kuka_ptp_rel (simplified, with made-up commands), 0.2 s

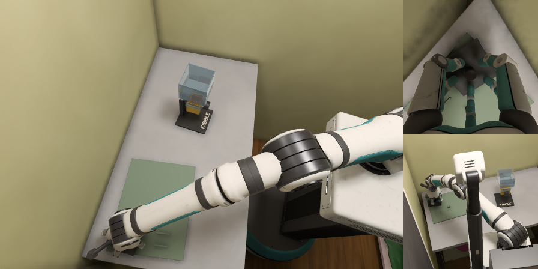R joints -35 73 51 -5 43 127, 694 430 893, 22 8 -97, 3 -100 -7, 55, tips 0 -33 146, 34 -11 146, 21 29 146, -22 30 146, -35 -11 146. Torso joints 799. Base. Camera 491 407 1716, 9 -45 -89, -95 -32 6

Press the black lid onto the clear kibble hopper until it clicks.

PTP_REL {A1 -0.02, A2 0.30, A3 -0.26, A4 -0.01, A5 -0.03, A6 0.03}
GRIP(47.1)
SET_thumb({thumb_x 0.0, thumb_y 3.2, thumb_z 0.0})
SET_index({index_x -2.3, index_y 1.1, index_z 0.0})
SET_middle({middle_x -0.7, middle_y -1.0, middle_z 0.0})
SET_ring({ring_x 0.6, ring_y -0.9, ring_z 0.0})
SET_little({little_x 1.9, little_y 0.5, little_z 0.0})
